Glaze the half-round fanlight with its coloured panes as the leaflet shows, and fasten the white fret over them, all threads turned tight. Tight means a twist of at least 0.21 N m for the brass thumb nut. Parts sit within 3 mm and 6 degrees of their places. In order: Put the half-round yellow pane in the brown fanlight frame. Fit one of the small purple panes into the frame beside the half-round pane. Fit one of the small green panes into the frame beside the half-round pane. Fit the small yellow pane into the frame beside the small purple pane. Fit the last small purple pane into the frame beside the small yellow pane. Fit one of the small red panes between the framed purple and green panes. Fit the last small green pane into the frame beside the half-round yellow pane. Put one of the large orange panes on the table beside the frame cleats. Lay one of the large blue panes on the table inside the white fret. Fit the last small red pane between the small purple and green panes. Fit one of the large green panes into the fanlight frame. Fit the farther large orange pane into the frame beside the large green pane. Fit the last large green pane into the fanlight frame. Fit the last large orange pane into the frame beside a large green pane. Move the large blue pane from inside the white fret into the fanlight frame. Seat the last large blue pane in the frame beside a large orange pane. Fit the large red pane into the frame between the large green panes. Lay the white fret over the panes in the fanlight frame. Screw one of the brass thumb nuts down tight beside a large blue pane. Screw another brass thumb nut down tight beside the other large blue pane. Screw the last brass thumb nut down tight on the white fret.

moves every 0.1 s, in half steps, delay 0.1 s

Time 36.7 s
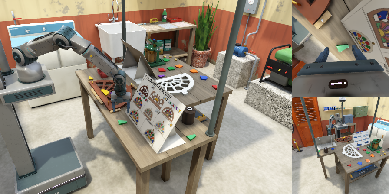C532 R470696527500600500600500503076e400584533

R510536465500472500500
R506536479500482500500
R503526491
hold
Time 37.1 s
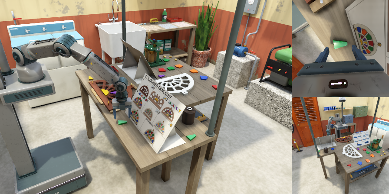C532 R472702522499600500598501518076e401590529

hold
hold
hold
R500512506
R497526511
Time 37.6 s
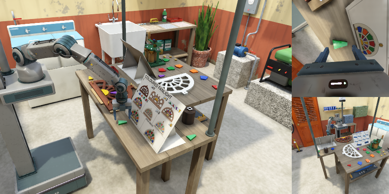C532 R472703522500600500598500518076e402591529

R499536509500502500500
R499536504
R500528500
R500520500
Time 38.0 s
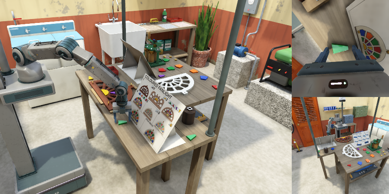C532 R471710524500600500598500517076e403596530

R500510500
hold
hold
R500498500500500500466
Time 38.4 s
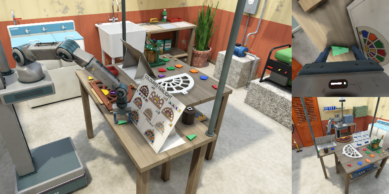C532 R471712524500600500598500517076e404597530

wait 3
R500500500
hold
hold
R501478502
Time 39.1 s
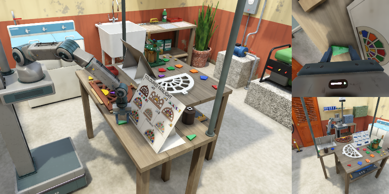C532 R471712524500600500598500517053e404597530

R497454505500502500500
R489428520500510500500
R477422542500518500500
R465432569500526500500
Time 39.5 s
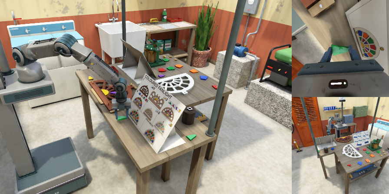C532 R469700527500600500599500511053e401585532

R454454589500532500500
R449476599501538502500
R450490601501540502500
R449498599500542500500
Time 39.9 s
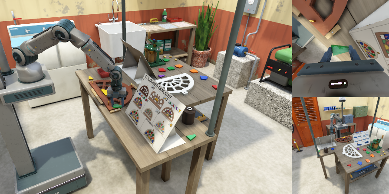C532 R460693546500600500599500486053e398571544

R449500599500542500500
R449500599500544500500
R450500597501544502500
R450500597500544500500
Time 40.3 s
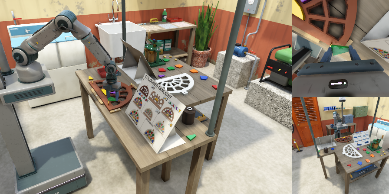C532 R449693566500600500590500456053e397564559

R450498597500546500500
R450500597500546500500
R450500597502544501500
R451500599502544501500
